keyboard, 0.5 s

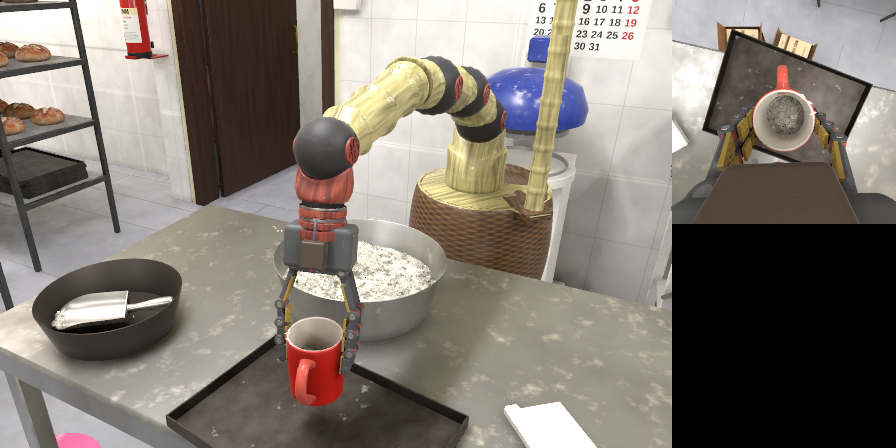R -30 476 603, -6 96 -26, -97 0 23, 76. Camera 1550, 0 42 91, 100 1 0

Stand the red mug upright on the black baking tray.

> d1 f17 s3 x10
